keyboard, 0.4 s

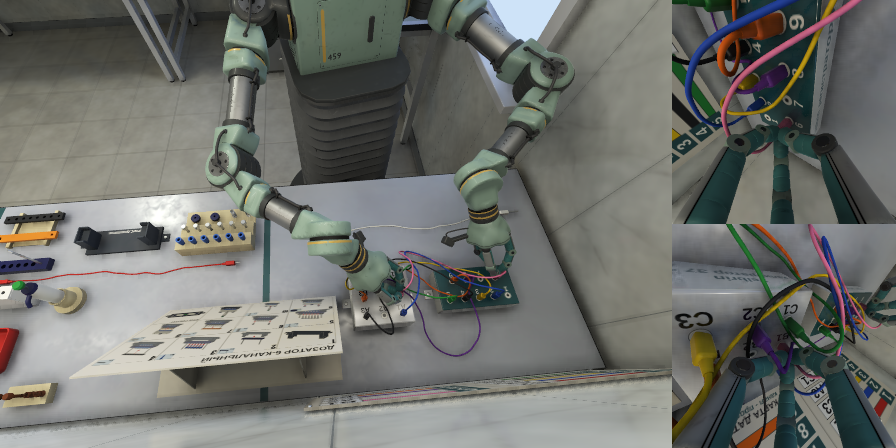R 128 677 174, 60 77 -20, 74 -64 -22, 2, tips 0 -2 145, 8 8 146, -9 10 146. L 383 701 234, 37 75 -55, -43 66 61, 0, tips 0 0 144, 6 -9 148, -8 -9 148. Base. Camera 777, 0 89 45, 100 0 0

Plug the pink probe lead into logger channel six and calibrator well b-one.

R> a1 r9 w1 x2 thumb 0 -7 1 index 5 3 1 middle -5 4 2 L> a1 r19 k1 l1 thumb 0 13 4 index 12 -10 7 middle -12 -9 7
